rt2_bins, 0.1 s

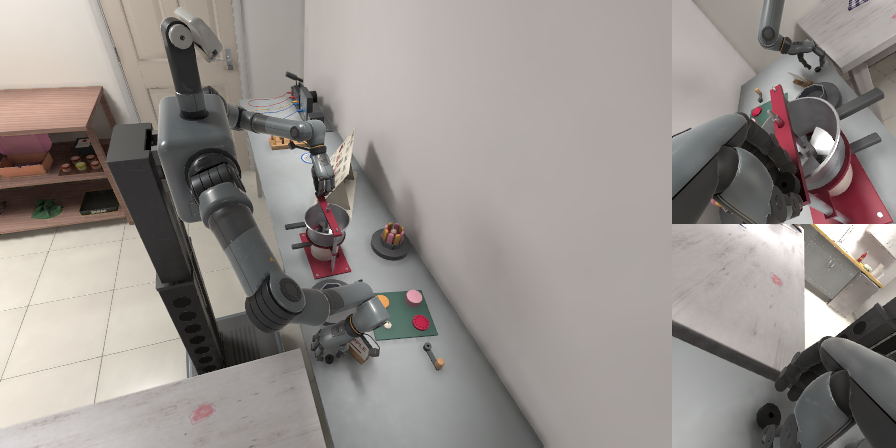R 301 -444 43, 0 0 -100, -96 27 0, 37, tips 17 20 123, 26 74 125, 6 74 125, -15 74 121. L 429 94 244, -2 0 -100, -18 98 0, 19, tips 17 -28 123, 25 -62 125, 6 -64 124, -14 -58 121. Base. Camera 86 -861 1023, 30 67 -68, 94 -34 8

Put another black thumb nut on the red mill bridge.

0 128 128 122 128 128 128 156 128 128 128 128 128 128 128 128 128 128 128 128 128 128 128 128 128 128 244 128 128 128 128 128 128 128 128 128 128 128 128 128 128 128
